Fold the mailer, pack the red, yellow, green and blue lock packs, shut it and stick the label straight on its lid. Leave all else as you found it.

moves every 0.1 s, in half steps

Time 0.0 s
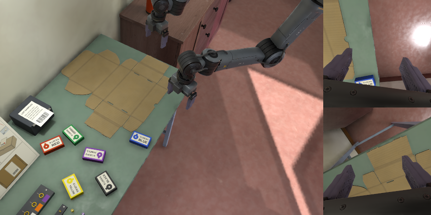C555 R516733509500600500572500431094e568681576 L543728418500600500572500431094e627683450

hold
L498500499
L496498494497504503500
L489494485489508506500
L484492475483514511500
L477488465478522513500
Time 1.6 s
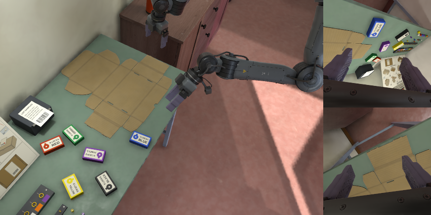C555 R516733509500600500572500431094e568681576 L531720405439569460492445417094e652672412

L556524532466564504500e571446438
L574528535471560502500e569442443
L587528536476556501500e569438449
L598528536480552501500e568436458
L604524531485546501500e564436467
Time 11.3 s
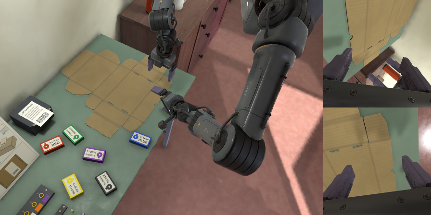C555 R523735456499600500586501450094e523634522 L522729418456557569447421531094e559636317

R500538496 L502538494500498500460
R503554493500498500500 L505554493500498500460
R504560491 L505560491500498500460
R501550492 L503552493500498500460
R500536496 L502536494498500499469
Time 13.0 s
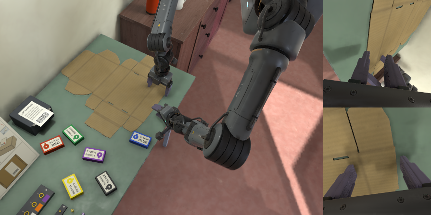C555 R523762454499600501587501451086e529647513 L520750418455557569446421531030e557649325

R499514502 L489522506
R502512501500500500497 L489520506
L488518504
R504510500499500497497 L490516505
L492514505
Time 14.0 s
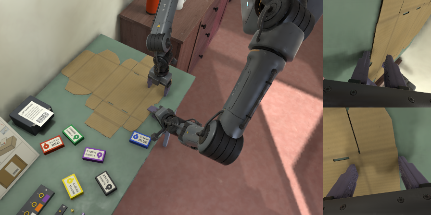C555 R523762455500600500587500451080e530648514 L516757420455557569446421531030e555654331

R498508506485500473500
R498504506481500467500
R498504506480500464500
R498504506481500467500
R498508506485500477497
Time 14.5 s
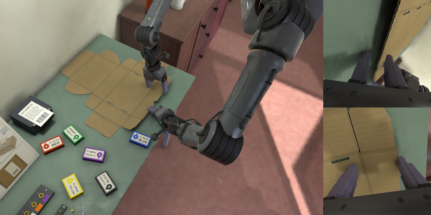C555 R522759455525596486583472453078e529647517 L516757420455557569446421531030e555654331

hold
hold
hold
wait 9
R500514504495500492500 L484500509e486502509
R500512504492500486500 L468502517
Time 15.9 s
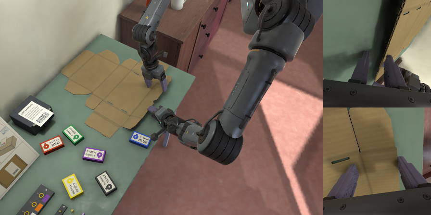C555 R522759455529594484582467453078e529647518 L515757420455557568446421531030e554654331

R500510504489500483500 L456500524
R500510506487500478500 L461500523
R500510506487500478497 L464500520
R500510504488500480500 L472500517
L482500508
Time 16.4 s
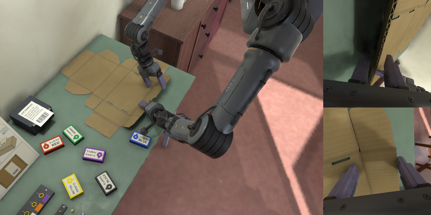C555 R521757456542587476576451457076e529647514 L505757426455557569446421531030e549656336

R503516503 L495500502
R503516503497500497497
hold
hold
hold
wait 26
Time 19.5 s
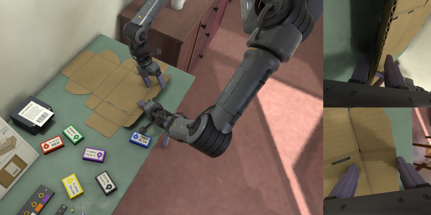C555 R521757456544586475575450457075e529647514 L504757427455557569446421531030e549656336

R503508503 L503502499500500500470
R503496503 L503504499
R500482504493508495500 L504504500
R495468507490518494504 L504506500
R489454513486524492500e502486574
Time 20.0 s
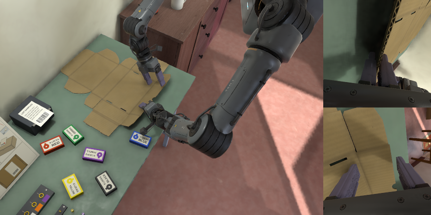C555 R521753456544585469571447454073e529647521 L505758426455557569446421531010e550656336

R482446519484530492475e510484585
R478448530484532492500
R477456538484532492500
R476464544484532492500
R474468550481532493500
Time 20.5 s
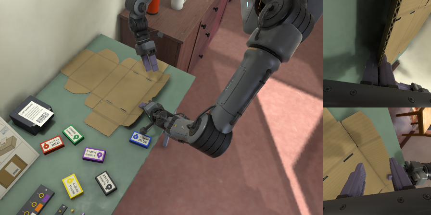C555 R514739466536574443549433444048e535644544 L505757427455557568447421531007e550657336

R475470555481532493500 L501502498501500498500
R474470556484534492500 L503498499
R475474555484534492500 L507480498
R476476555483532494500 L512456496501502498500
R480480559483532494500 L516434493501506498500
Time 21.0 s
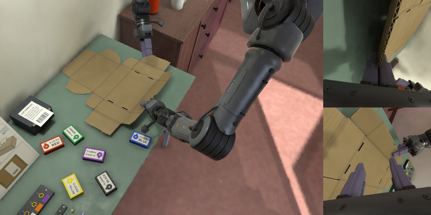C555 R507731482519562424527422444048e548644562 L507751426456557569447421531007e550653333

R481486561484532492500 L520420493500506500500
R483492562484532492500 L521414491500506500500e505442453
R484494564483532494500 L523412492e507440455
R486496565483534494500 L522412493502506501500
R487500561483534494500 L521414495502506501500
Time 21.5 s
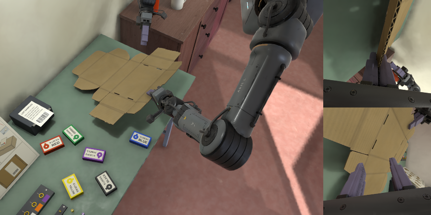C555 R502729500497548412504413452048e562646573 L513727424459557571449421534007e553638320

R489512551483532494500 L522414493501506498500
R490526537483532494500e537522504 L520418493500506500500
R493542519484532492500 L516434493502506501500
R496554505484532492500 L512456496
R489556489485530494500 L504478500
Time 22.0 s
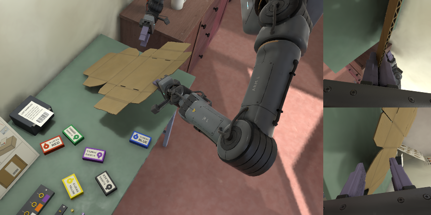C555 R500739506473535410485407468048e573654572 L517709422462557573450422536007e559625312

R482548476489526496500 L500492500
R465532452494516498500
R455518438498506499460
R465500452500500500460
R485490479500500500460
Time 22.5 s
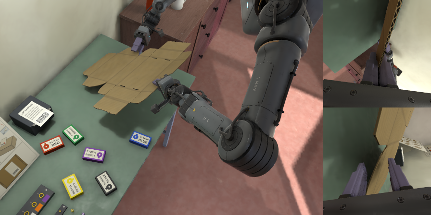C555 R491744495465532412480406474043e570663562 L517709422462557573450421536006e559624312

R498486499500500500460
R502488501500500500471
R498492499
hold
hold
R502504505504498501500
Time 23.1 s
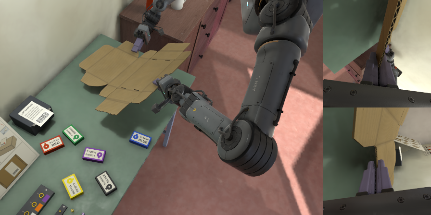C555 R491741494465531412479405475006e572663563 L517709422462558572449422536006e559625312

hold
R500502504506498502500 L501500498
R489496511508500512500 L498514499501502498500
R481490516514502520500 L495532502498502495500
R478484517517504528500 L494546504497502492500
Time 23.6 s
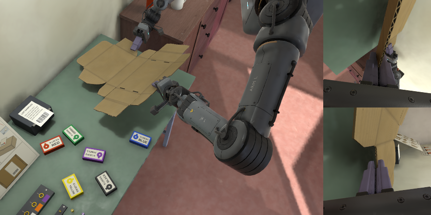C555 R489740496461532414488405470006e573662564 L516714423463560572448423537006e558627314

R478478513519506535500 L494554504495500492500
R486476503516506536500 L496556505493498491500
R494476498514504535500 L493556506494498489500e471526525
R494478493512500535500 L487548510
R490480492512496535500e500498504 L482538512501496498500
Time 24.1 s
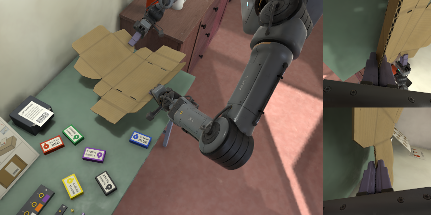C555 R485734498448530420518412456006e578661568 L514729423468566568442429541006e551633319

R492484488512492537500e494498500 L483534515500494500500
R494486487510490536500 L481534516502494501500
R498490484510490534500 L481534516502494501500
R500492483513488533500 L482532514502494501500
R503492482511488532500 L482532514
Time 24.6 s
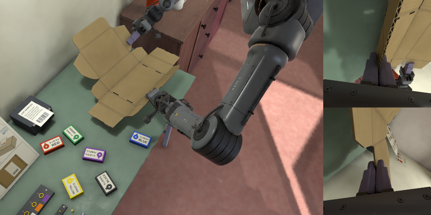C555 R483730497445522419549430448006e577660568 L510738426465565567440429538006e548641325

R505494482511486532500 L480534514500496500500
R507498481513486533500 L482534514499494502500
R509502482513486533500 L482532512499494502500
R514504482514488531500 L485530511
R516502481514488531500 L486526508499496502500
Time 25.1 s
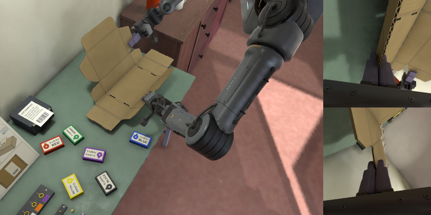C555 R484730494447517417572457446006e575661567 L507747429463565567439429536006e546648331

R518502481516490532500 L489522506501496503500
R520506482516490532500 L492520505501498503500
R522508483516492532500 L492520505500498504500
R520508482517492532500 L492520505
R522510481517492532500 L494522504501498503500
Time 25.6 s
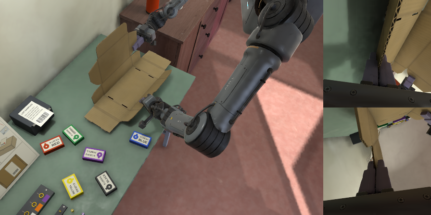C555 R488732491448515416583487446006e575661566 L505753430461563567441427535006e546652334

R522510481516492530500 L494522504501496503500e495514518
R522512483516492530500 L494520504e495514518
R521514485517492532512 L492518505501498503500e499514515
R518510486520492531500 L495512502
R516506487523492528521e489490506
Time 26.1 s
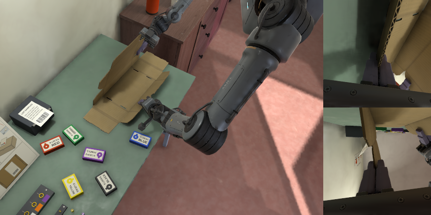C555 R493735487448515416584526453006e575662566 L504757430458561568443425532007e546656338

R515506489523494528500e489488506
R516508491523494528530
R519508490526494527500 L500504500
R519508490526494527515
R516510491523494528500
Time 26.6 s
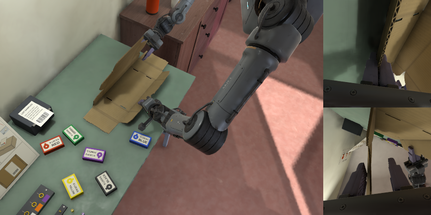C555 R498737485448520417575557467044e574659567 L504757430458561567443425532007e546656338

R514512492523494528507
R513514494526494527500
R510514495526494527506
R508512497523494528500
R507512498523492528507
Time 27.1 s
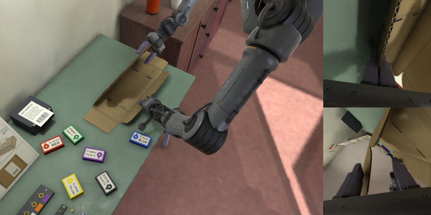C555 R501741484446525420557581486063e573659567 L504757430458561567443425532007e546656338

R504512500526492527500
R503510499526492527506
R504510501524492526500
R504512501524490526507
R501512503526490527500
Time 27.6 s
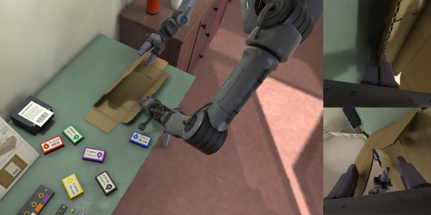C555 R502744485445529422534593511077e571658567 L504757430458561567443425533007e546656338

R499510504526492527503
R500512504524492526500
R500512504524490526500
R497510507527490525500e484492498
R495508509527490525500e481490499
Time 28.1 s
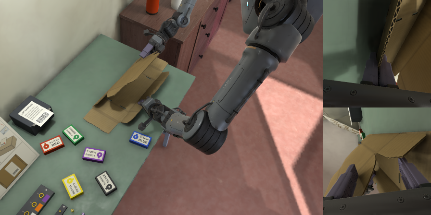C555 R501746486444533424507593535080e568657567 L504757430458561567443425533007e546656338

R495504507524490526500
R496502505523488528500
R496502505524488526500
R496500505524488526500
R497500503524486526500
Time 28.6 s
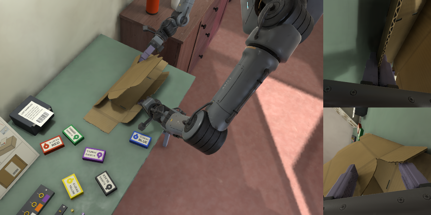C555 R500746487444535425479581554080e565656566 L504757430458561567443425533007e546656338

R497498503524486526500
R494496504523488528500
R494496500521486528500
R492496488521486528500
R486496480524486526500
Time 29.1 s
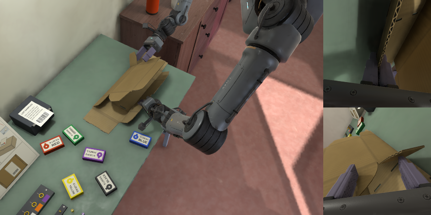C555 R498746486444536425452559565080e562654566 L503757431458561567443425533007e546656338

R486496475524488526500
R484494475522488526500
R492498482513492516500
hold
hold
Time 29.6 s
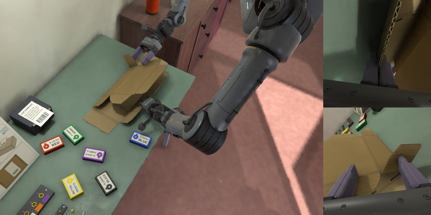C555 R495744482444537426440543568080e558653564 L503757430458561567443425533007e546656338

R495500485506498507500
R489498474509496514500e480502479
R490498477506496511500e483502483
hold
hold
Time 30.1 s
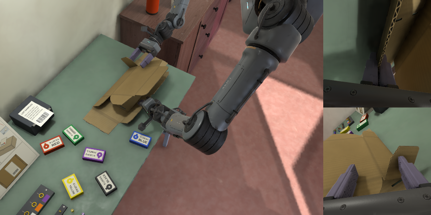C555 R494744478443537427436535568080e555653561 L503758430458561567443425533007e546656338

hold
R495494509500498500500
R487486516502496501500
R482482525503494499500
R480482529501492498484 L501502503500500496500
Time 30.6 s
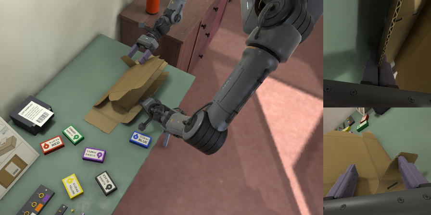C555 R491741482445537425434535566080e554650563 L504758430458561567443425533007e546656338

R480482531500492500500 L499500502495500490500
R480484531502494501460 L497498501491502484500
R476486529504492501460 L497498503489502479500
R474484529506490502462 L496498505488500476500
R475484527506490500500 L496498505487500473500
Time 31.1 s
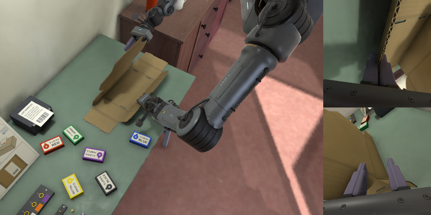C555 R484737490451539422428533562031e552644566 L503757431469573561432438539007e542652338

R476490529508488501500e495482509 L497498503487500473500
R477496532509486499500 L497500503487500473500
R488502536507488498500 L497500503487498473500
R524496550504494500500 L497502503487498473500
R563490559504498500500 L497502501487500473500
